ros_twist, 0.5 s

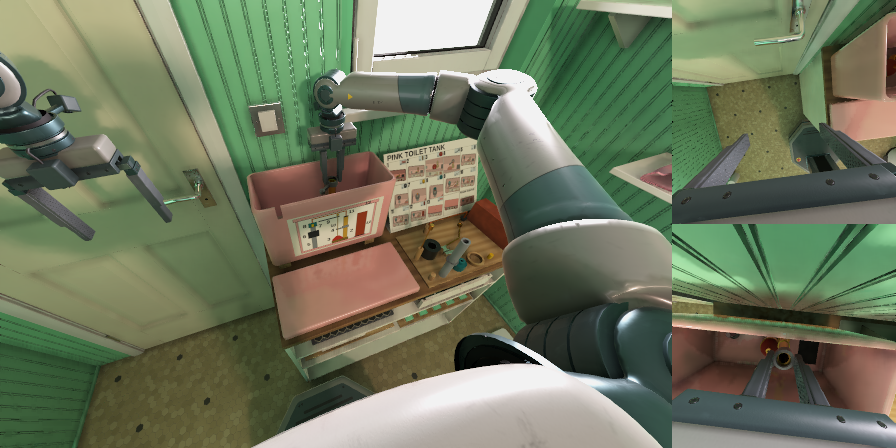R 692 -218 1026, 1 0 -100, -4 -100 0, 36. L 554 263 1135, 0 0 -100, 0 -100 0, 128. Base. Head -20 48. Camera 131 -26 1469, 63 -23 -75, -34 -94 0

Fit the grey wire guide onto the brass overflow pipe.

right_twist: {linear: {x: -0.001, y: 0.001, z: -0.104}, angular: {x: 0.00, y: 0.00, z: 0.00}}
right_gripper: {position: 0.026}
left_twist: {linear: {x: 0.000, y: 0.000, z: 0.000}, angular: {x: 0.00, y: 0.00, z: 0.00}}
left_gripper: {position: 0.128}
cmd_vel: {linear: {x: 0.000, y: 0.000}, angular: {z: 0.000}}
head: {pan: 0.00, tilt: 0.00}
